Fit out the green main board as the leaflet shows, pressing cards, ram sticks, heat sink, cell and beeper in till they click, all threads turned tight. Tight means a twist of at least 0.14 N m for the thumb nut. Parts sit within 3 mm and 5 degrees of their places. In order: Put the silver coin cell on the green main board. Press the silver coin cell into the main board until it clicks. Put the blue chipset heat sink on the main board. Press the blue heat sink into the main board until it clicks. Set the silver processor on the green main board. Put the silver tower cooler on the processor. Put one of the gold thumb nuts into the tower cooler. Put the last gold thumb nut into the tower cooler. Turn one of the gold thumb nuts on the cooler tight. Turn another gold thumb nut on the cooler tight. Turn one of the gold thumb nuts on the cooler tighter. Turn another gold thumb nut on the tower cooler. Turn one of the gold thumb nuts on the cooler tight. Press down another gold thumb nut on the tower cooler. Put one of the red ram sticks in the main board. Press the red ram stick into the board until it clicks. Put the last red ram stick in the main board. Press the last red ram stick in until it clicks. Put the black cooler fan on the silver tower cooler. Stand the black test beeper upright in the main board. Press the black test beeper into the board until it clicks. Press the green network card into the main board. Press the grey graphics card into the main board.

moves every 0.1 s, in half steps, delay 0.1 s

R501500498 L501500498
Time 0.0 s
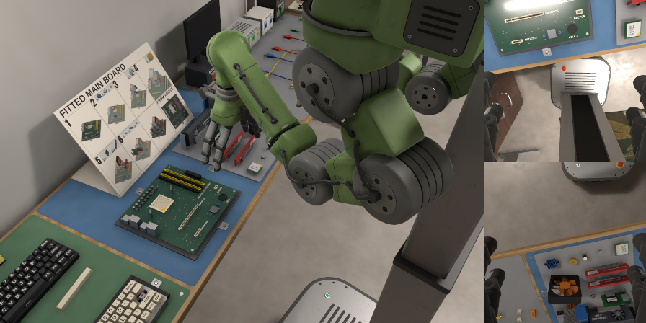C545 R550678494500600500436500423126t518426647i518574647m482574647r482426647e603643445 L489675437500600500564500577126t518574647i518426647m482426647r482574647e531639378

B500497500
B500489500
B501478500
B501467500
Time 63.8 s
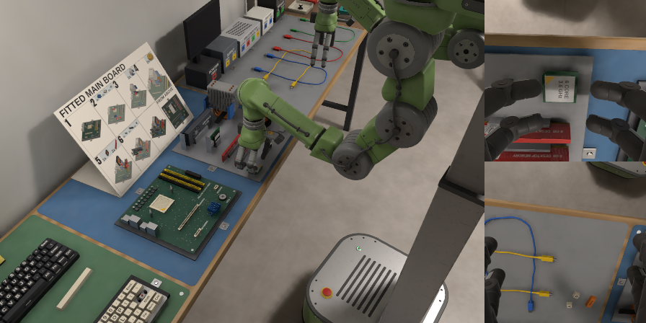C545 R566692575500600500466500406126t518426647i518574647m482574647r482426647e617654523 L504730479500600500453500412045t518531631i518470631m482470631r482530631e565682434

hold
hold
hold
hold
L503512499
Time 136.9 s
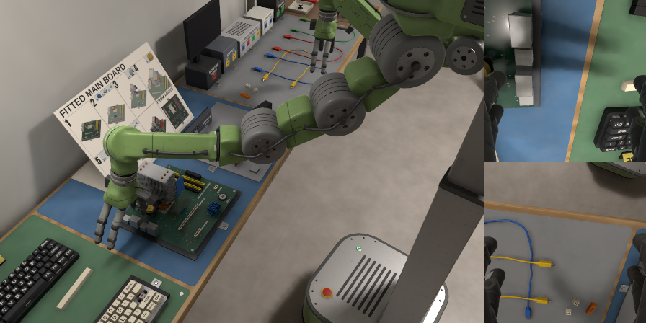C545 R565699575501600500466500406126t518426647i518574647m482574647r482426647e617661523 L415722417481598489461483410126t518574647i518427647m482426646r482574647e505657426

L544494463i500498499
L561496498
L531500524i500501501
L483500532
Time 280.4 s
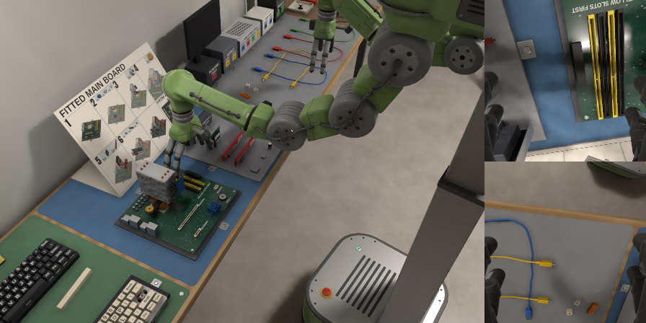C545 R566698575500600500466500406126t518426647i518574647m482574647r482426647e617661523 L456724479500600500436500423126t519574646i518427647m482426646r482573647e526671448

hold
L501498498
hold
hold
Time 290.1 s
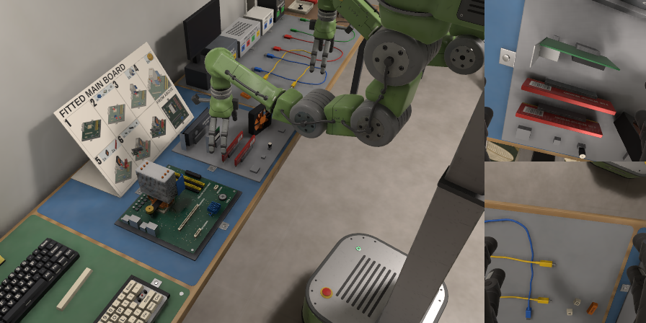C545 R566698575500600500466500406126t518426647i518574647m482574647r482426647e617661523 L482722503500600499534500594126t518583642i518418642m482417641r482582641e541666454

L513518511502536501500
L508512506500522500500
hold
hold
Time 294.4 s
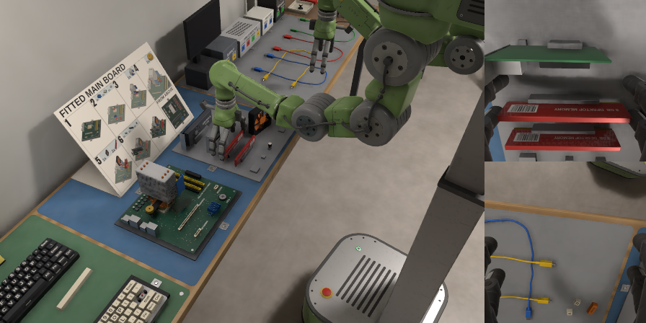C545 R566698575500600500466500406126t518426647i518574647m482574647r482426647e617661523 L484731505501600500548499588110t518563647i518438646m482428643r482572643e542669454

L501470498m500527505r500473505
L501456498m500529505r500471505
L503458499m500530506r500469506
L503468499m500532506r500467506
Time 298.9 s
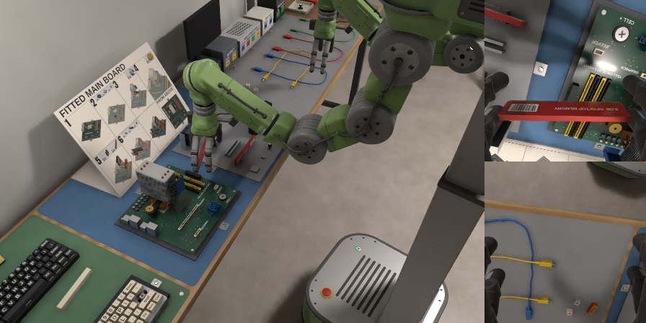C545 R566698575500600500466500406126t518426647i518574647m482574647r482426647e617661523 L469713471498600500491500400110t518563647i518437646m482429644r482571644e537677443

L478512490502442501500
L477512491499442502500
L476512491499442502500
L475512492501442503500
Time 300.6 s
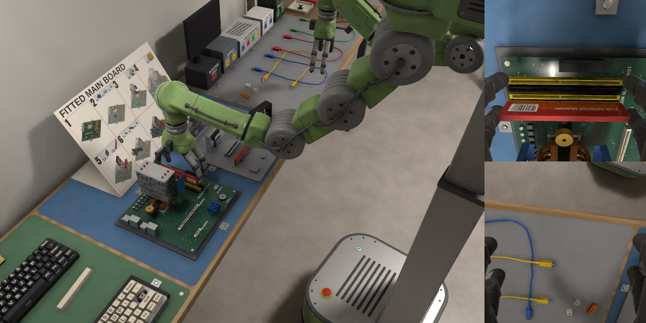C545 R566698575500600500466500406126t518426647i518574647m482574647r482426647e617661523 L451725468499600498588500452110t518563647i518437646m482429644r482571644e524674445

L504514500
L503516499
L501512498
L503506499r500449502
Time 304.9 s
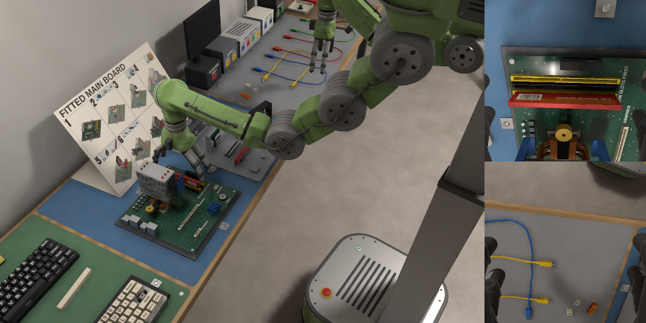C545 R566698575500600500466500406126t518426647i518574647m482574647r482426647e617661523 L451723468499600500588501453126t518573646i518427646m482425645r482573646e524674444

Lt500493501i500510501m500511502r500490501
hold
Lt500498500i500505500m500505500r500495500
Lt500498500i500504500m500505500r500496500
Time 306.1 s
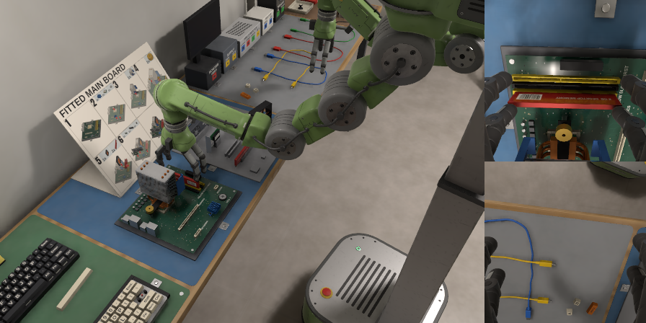C545 R566698575500600500466500406126t518426647i518574647m482574647r482426647e617661523 L451723468499600500588501453107t518562647i518439647m482439647r482561647e524674444

hold
L503506499499500497500
L503516499
L505526498
L510534498
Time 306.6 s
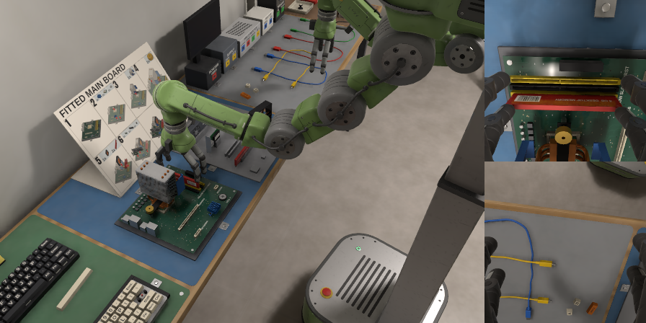C545 R566698575500600500466500406126t518426647i518574647m482574647r482426647e617661523 L451724468500600500588500453107t518562647i518438647m482439647r482563646e524673444

L513548495
L514558493500500496500m500499500r500498501
L514560493
L513562495
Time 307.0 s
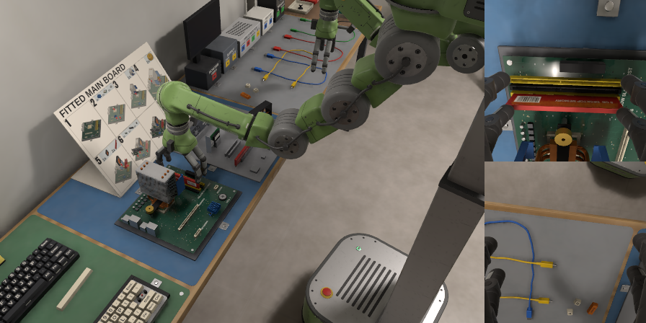C545 R567698575500600500466500406126t518426647i518574647m482574647r482426647e617661523 L451725468496600499588503453107t518562647i518438647m482437645r482563645e524674444

L512562494r500498503
Lm500500502r500498504
hold
Lm500500503
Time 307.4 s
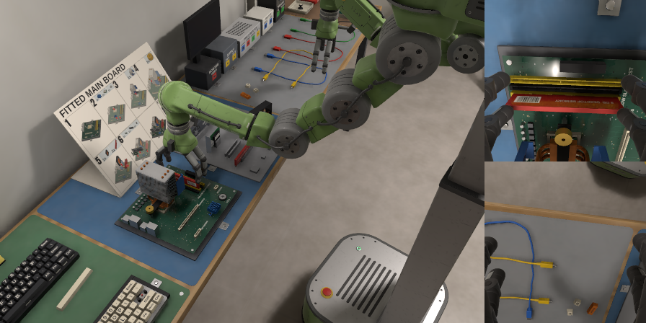C545 R567698575500600500466500406126t518426647i518574647m482574647r482426647e617661523 L451725468496600498588503453107t518562647i518438647m482438645r482564645e524674445

L514560493r500496505
L512554494
L511546496
L508528497r500496503
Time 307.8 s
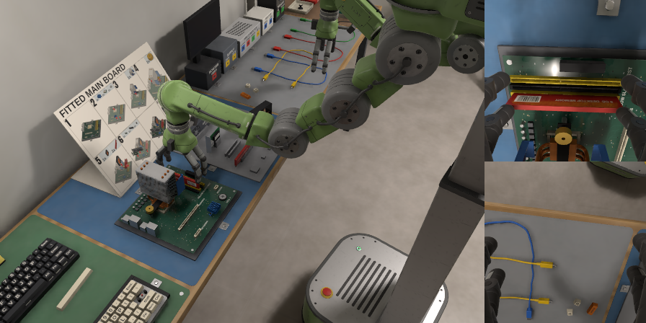C545 R567698575500600500466500406126t518426647i518574647m482574647r482426647e617661523 L451724468497600498588502453107t518562647i518438647m482438647r482563647e524674445

L506506496t500501500i500498500m500498502r500497503
L508482497503506493500r500498502
L512456497504512495500t500503500i500496500m500497501r500502501
L525438499503522499500t500503500m500498499r500504499
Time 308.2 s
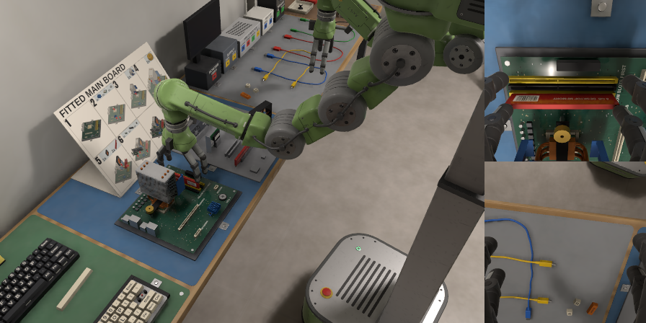C545 R565699575501600500466500406126t518426647i518574647m482574647r482426647e617661523 L452719468500600499585500448112t518564647i518435647m482435648r482562650e524674444

L542436500502532501500t500505500i500496500m500497499r500506498
L556450507500542500500i500497500m500497498r500506497
L562464514501548498500
L566478520499552497500t500503500i500496500m500496499r500505499
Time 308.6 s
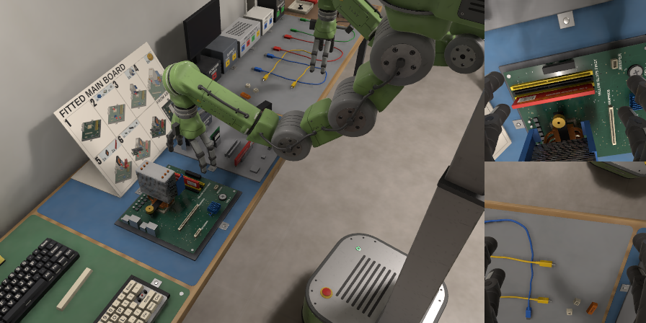C545 R566698575500600500466500406126t518426647i518574647m482574647r482426647e617661523 L464709470499600500564501424121t518568647i518432647m482432647r482568647e530675444

L570488525499554497500t500501500i500499500m500498500r500502500
L577498530499556497500t500505500i500495500m500495500r500505500
L578506535501556498500t500501500i500499500m500499500r500501500
L576514536501556498500t500506499i500494499m500494499r500506499
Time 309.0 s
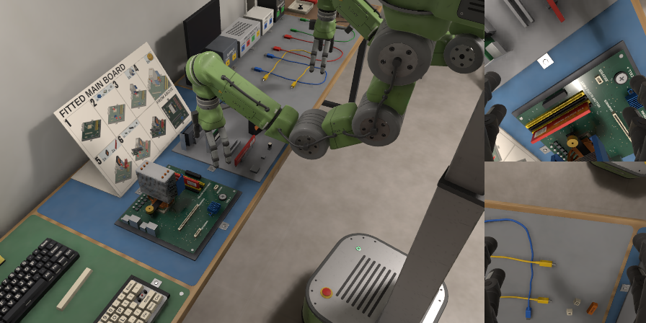C545 R566698575500600500466500406126t518426647i518574647m482574647r482426647e617661523 L478709476500600500533500406126t518572647i518427647m482428646r482572647e542674444

L572520539500556500500t500501500i500499500m500498500r500501500
L567528541500556500500t500506497i500494497m500493497r500506497
L564532542501556498500t500501500i500499500m500499500r500501500
L555534542501554498500t500506497i500494497m500494497r500506497
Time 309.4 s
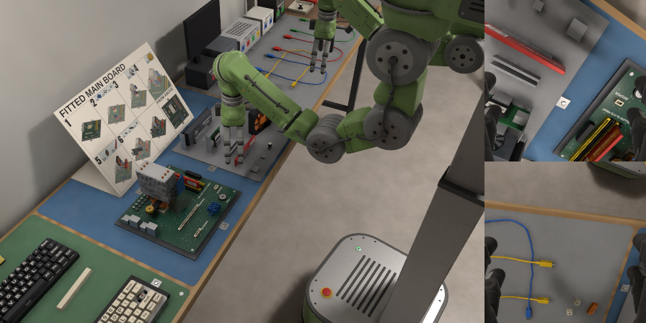C545 R566698575500600500466500406126t518426647i518574647m482574647r482426647e617661523 L494715486500600499486499401126t518577645i518423645m482423645r482577645e552678443

L547536540501550498500t500501500i500499500m500500501r500501500
L537536538501544498500t500505497i500495497m500495497r500505497
L527532533500536500500t500504497i500496497r500504497
L516524523500524500500m500496497r500504497
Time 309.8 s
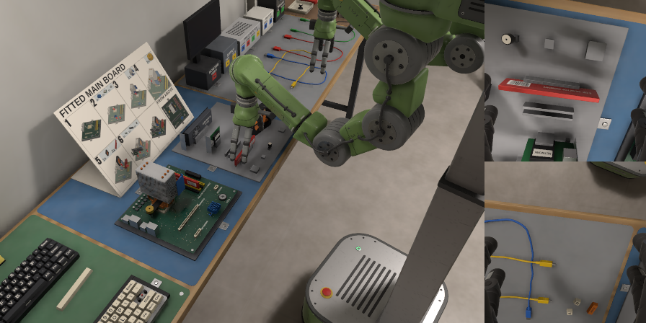C545 R566698575500600500466500406126t518426647i518574647m482574647r482426647e617661523 L501723494500600499457499410126t518582642i518419643m482419643r482581643e555681444

L508516515503514499500
hold
hold
L501498498
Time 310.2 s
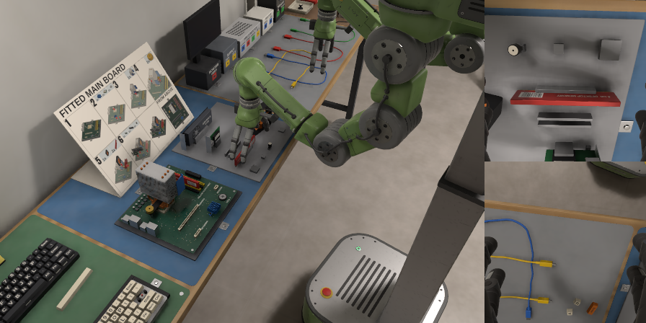C545 R566698575500600500466500406126t518426647i518574647m482574647r482426647e617661523 L501724495501600500453500412126t518583641i518417641m482417642r482583642e555682444

hold
hold
L501506498
L501514498
L499522497501502503500
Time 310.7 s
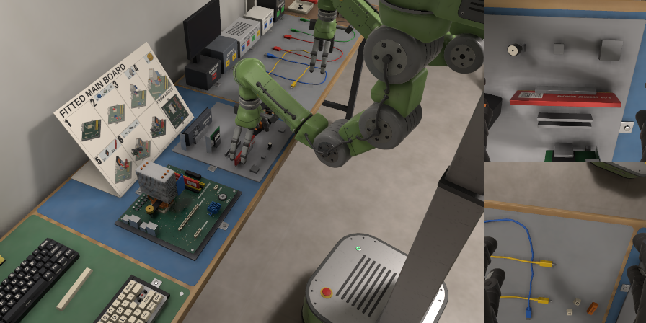C545 R566698575500600500466500406126t518426647i518574647m482574647r482426647e617661523 L501727495501600500453500412126t518583641i518417641m482417641r482583642e556682444

L501526498
L502524496
L501516498
L501508498
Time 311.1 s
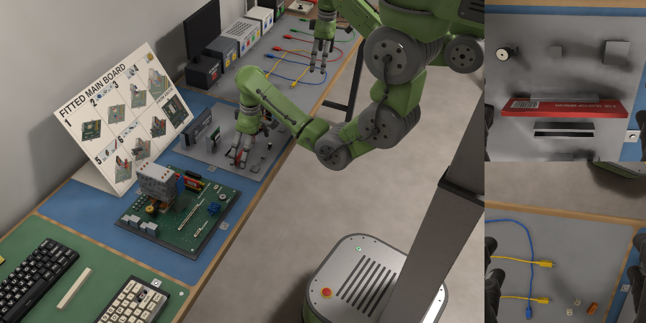C545 R566698575500600500466500406126t518426647i518574647m482574647r482426647e617661523 L501731495500600500452500412126t518583641i518417641m482417641r482583642e557684443

hold
hold
Lt500497502i500502501m500503501r500498501
Lt500491506i500508505m500508505r500492505
Lt500487505i500512505m500512505r500488505
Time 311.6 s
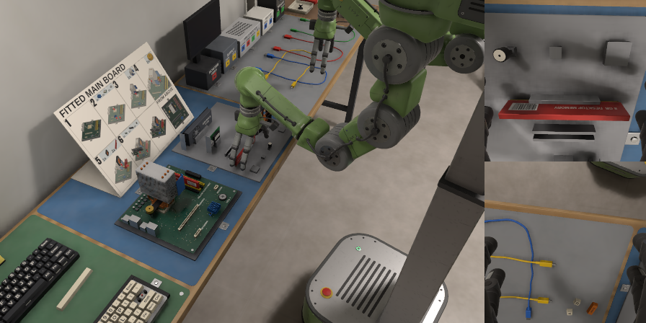C545 R566698575500600500466500406126t518426647i518574647m482574647r482426647e617661523 L501731495500600500452500412126t518578645i518421644m482421644r482579644e557684443

Li500511504m500511504r500488504
Lt500493501i500511502m500511502r500489502
Lt500498500m500502501r500498501
Lt500499500i500505500r500499501
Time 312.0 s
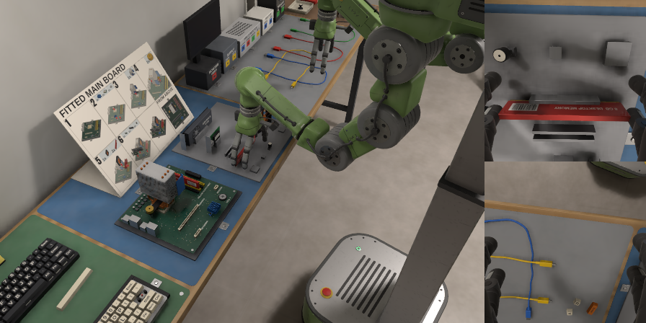C545 R566698575500600500466500406126t518426647i518574647m482574647r482426647e617661523 L501731495500600500452500412119t518568647i518434647m482426645r482574645e557684443

Lt500497500i500504500
hold
hold
Lt500498500
Lt500498500
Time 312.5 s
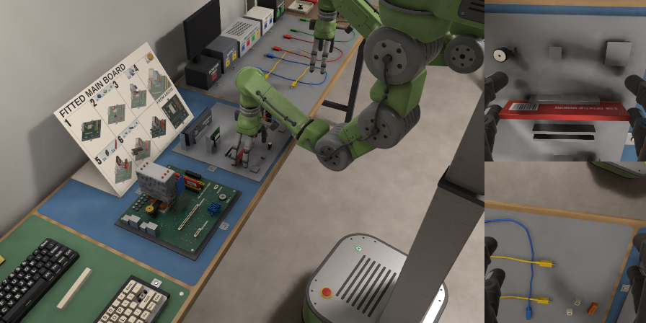C545 R566698575500600500466500406126t518426647i518574647m482574647r482426647e617661523 L501731495500600500452500412111t518564647i518437647m482426646r482574645e557684443

hold
Lt500499501i500506501m500509503r500491503
Lt500484503i500529502m500532507r500468507
Lt500466501i500554494m500559502r500441502
Lt500452495i500568481m500581491r500419491
Lt500467495i500546484m500576493r500424493
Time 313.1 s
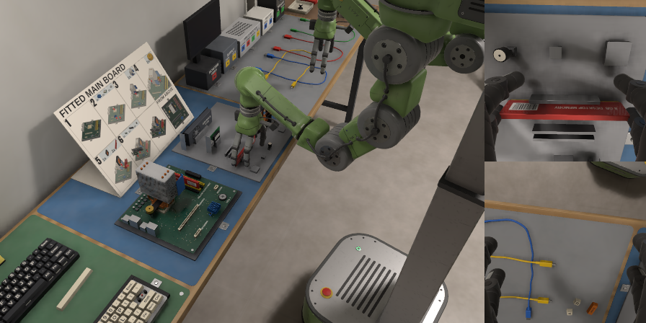C545 R566698575500600500466500406126t518426647i518574647m482574647r482426647e617661523 L501731495500600500452500412031t518532648i518485643m482429647r482571646e557684443

Lt500531498i500452503m500509500r500490500
Lm500511500r500489500
Lm500513500r500487500
Lm500516501r500484501
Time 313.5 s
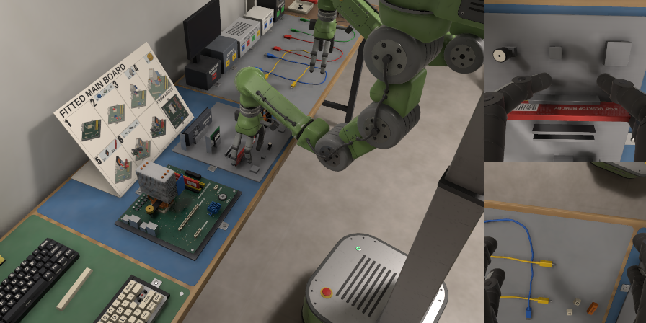C545 R566698575500600500466500406126t518426647i518574647m482574647r482426647e617661523 L501731495500600500452500412089t518556648i518451649m482428644r482572644e557684443

Lm500517502r500482502
Lm500519503r500481503
Lm500521504r500479504
Lm500523505r500478505
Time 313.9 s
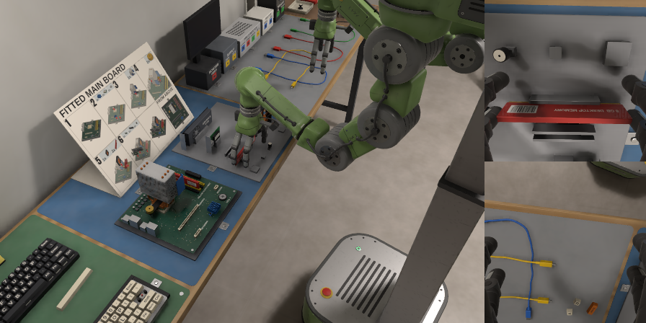C545 R566698575500600500466500406126t518426647i518574647m482574647r482426647e617661523 L501731495500600500452500412109t518563646i518437647m482428643r482572642e557684443

Lm500524505r500476505
L503492499m500526505r500474506
L503486499m500528505r500472506
L501472498m500530506r500470506
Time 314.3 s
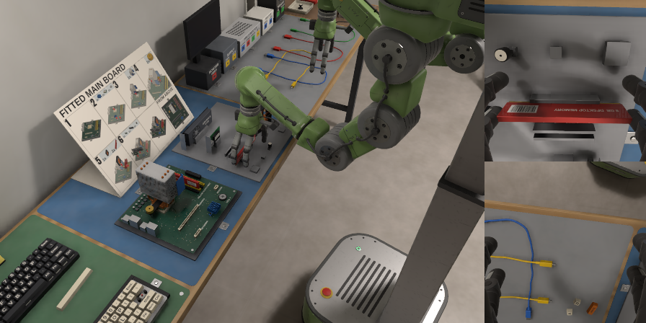C545 R566698575500600500466500406126t518426647i518574647m482574647r482426647e617661523 L502729495500600500452500412110t518563646i518437647m482428643r482571644e557684443

L501458498m500531506r500469506
L501456498m500533506r500467505
L500466500m500535505r500465505
L500480500m500537505r500464505
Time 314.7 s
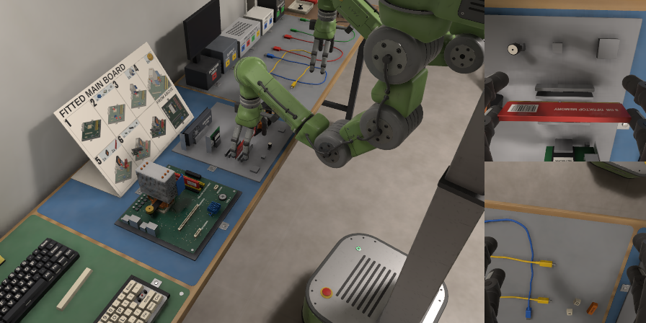C545 R566698575500600500466500406126t518426647i518574647m482574647r482426647e617661523 L501722495499600501452500412110t518563646i518437647m482429644r482571644e556681444

Lm500538505r500462505
Lm500540505r500460505
Lm500541504r500459504
L504500497500498500500m500543504r500457504
L505496489500494500500m500545504r500456504
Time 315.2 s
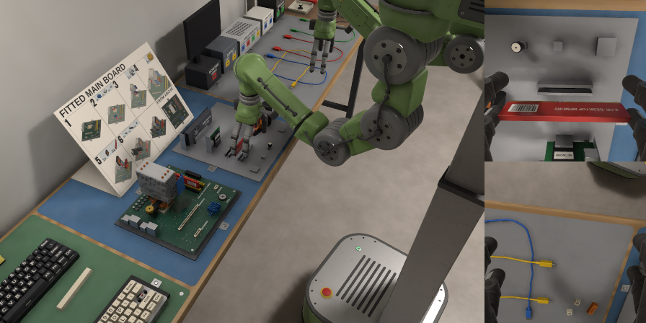C545 R566698575500600500466500406126t518426647i518574647m482574647r482426647e617661523 L501721495500600500452500412110t518563646i518437647m482429644r482571644e556681444

L509492482500490500500m500546503r500454503
L508488469500478500500m500548503r500452503
L505486456500464500500m500549502r500451502
L491484449500452500500m500550502r500449502
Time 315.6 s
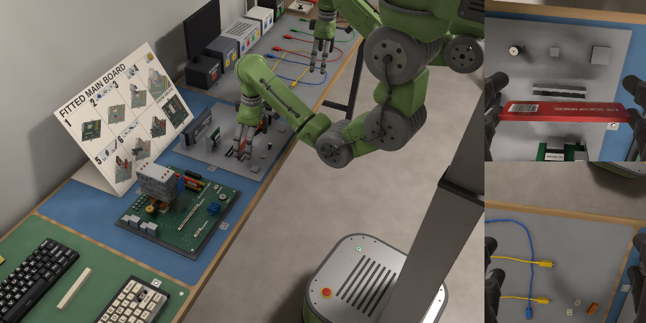C545 R566699575500600500466500406126t518426647i518574647m482574647r482426647e617661523 L503720490500600500464500407110t518563646i518437647m482429644r482571644e558681441

L478484449500446500500
L461486452498444499500
L450490456498442499500
L440494463500442500500
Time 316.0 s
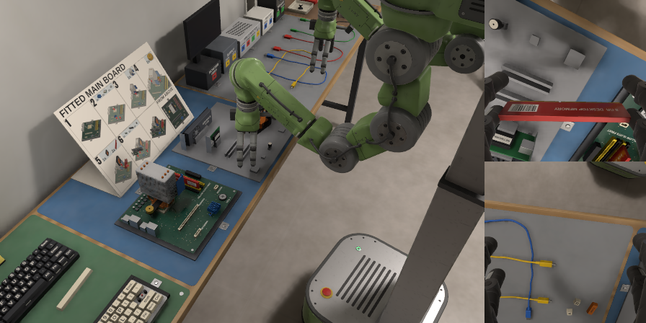C545 R566698575500600500466500406126t518426647i518574647m482574647r482426647e617661523 L496717480500600500504500400110t518563646i518437647m482429644r482571644e555681439

L434498466500444500500
L427498472500444500500
L424500477499442502500
L422506483499442502500
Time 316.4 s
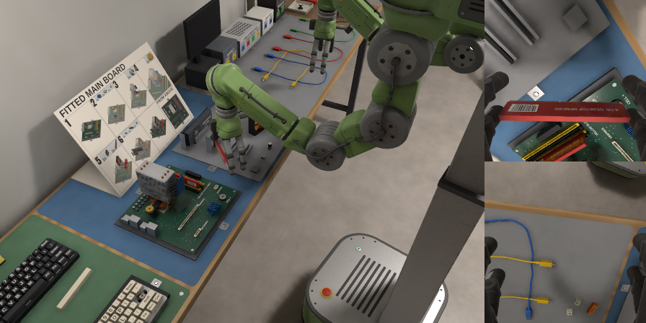C545 R566698575500600500466500406126t518426647i518574647m482574647r482426647e617661523 L479717473501600500550500413110t518563646i518437647m482429644r482571644e544680441

L419510488499442502500
L418512494499446502500
L422516501499450502500
L433520506501460503500
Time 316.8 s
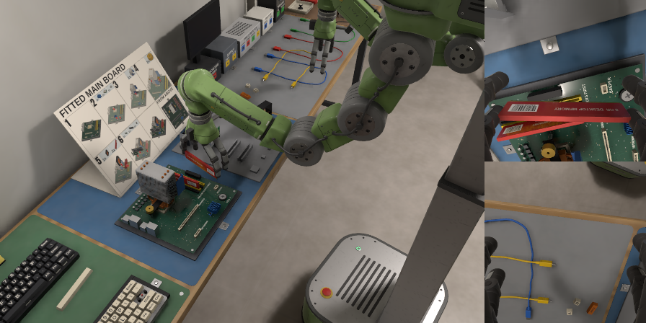C545 R566698575500600500466500406126t518426647i518574647m482574647r482426647e617661523 L461720472501600499580499441110t518563646i518437647m482429644r482571644e530677445

L448524506501472503500
L471522506501484503500
L488516503
hold
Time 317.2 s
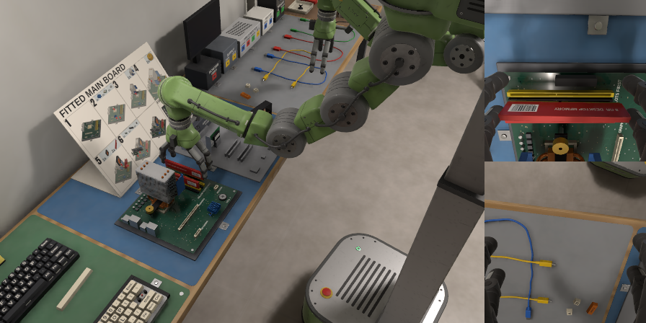C545 R566698575500600500466500406126t518426647i518574647m482574647r482426647e617661523 L453725473501600500588499453110t518563646i518437647m482429644r482571644e525674446

L502500501
hold
hold
L504506502499500502500
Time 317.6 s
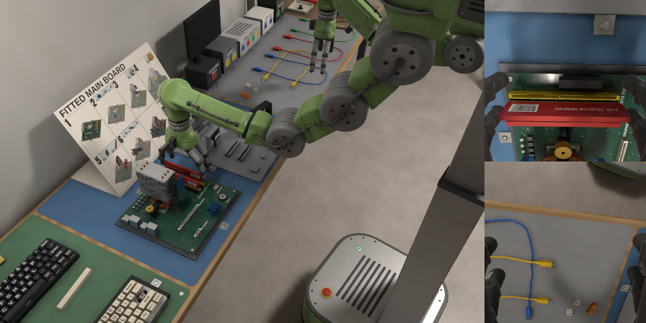C545 R566698575500600500466500406126t518426647i518574647m482574647r482426647e617661523 L453725473500600500588500453110t518563646i518437647m482429644r482571644e525674446

L505514504496500503500
L505516503
L502512501
L503508499
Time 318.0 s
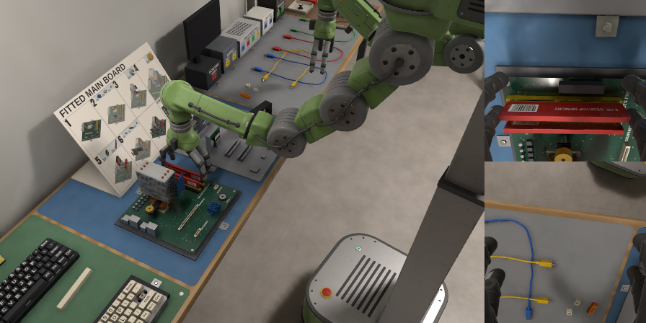C545 R566698575500600500466500406126t518426647i518574647m482574647r482426647e617661523 L453728473499600498588500452110t518563646i518437647m482429644r482571644e526674446

hold
hold
hold
Lt500508500i500492500m500543507r500457507
Lt500514499i500486499m500536509r500464509
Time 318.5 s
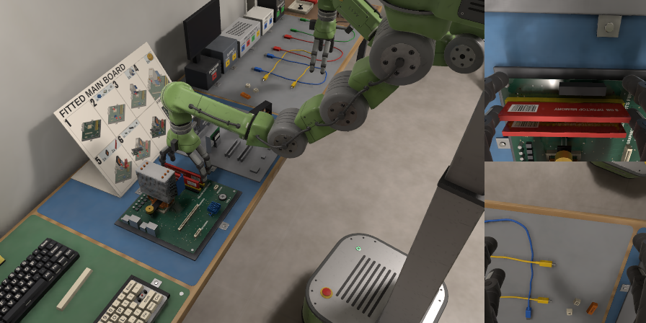C545 R566698575500600500466500406126t518426647i518574647m482574647r482426647e617661523 L453729473499600498588500452113t518565647i518435647m482429645r482571645e526674446

Lt500517495i500483495m500527508r500472508
Lt500513495i500487495m500524507r500475507
Lt500507496m500522506r500477506
Lm500520506r500479506
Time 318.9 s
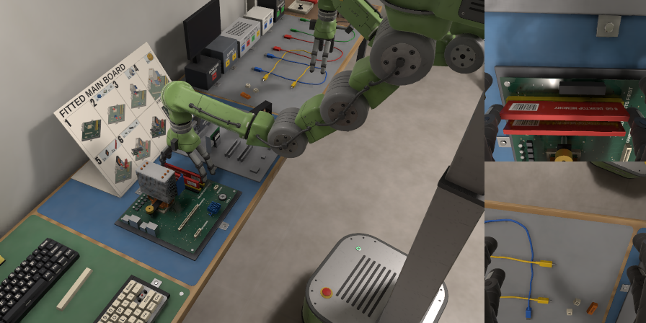C545 R566698575500600500466500406126t518426647i518574647m482574647r482426647e617661523 L453728473499600498588500452126t518581642i518419643m482428646r482572646e526674446

Li500499499m500518505r500481505
Lm500516505r500483505
Lm500513504r500486504
Lm500511503r500488503
Lm500509502r500490503
Lm500507501r500492502
